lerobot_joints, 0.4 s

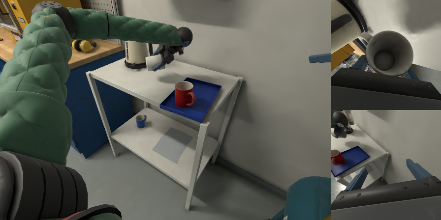R joints 65 35 -38 117 -117 72 -2, 796 -61 294, 62 64 -46, 78 -53 31, 110. L joints 115 56 -123 92 -107 114 -6, 775 598 103, -25 69 -68, -62 -65 -44, 78. Torso joints 562. Camera 133 53 452, 63 46 -63, 59 -81 0
{"right_j1.pos": 65.1, "right_j2.pos": 35.4, "right_j3.pos": -37.6, "right_j4.pos": 116.8, "right_j5.pos": -117.0, "right_j6.pos": 72.3, "right_j7.pos": -1.9, "right_grip.pos": 100, "left_j1.pos": 115.0, "left_j2.pos": 55.7, "left_j3.pos": -123.3, "left_j4.pos": 92.2, "left_j5.pos": -107.2, "left_j6.pos": 114.0, "left_j7.pos": -5.8, "left_grip.pos": 71, "t1.pos": 562.1}

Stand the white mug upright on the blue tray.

{"right_j1.pos": 65.0, "right_j2.pos": 35.4, "right_j3.pos": -37.6, "right_j4.pos": 116.9, "right_j5.pos": -117.0, "right_j6.pos": 72.3, "right_j7.pos": -1.8, "right_grip.pos": 100, "left_j1.pos": 114.9, "left_j2.pos": 54.3, "left_j3.pos": -121.4, "left_j4.pos": 96.8, "left_j5.pos": -109.0, "left_j6.pos": 112.9, "left_j7.pos": 13.6, "left_grip.pos": 61, "t1.pos": 562.4}
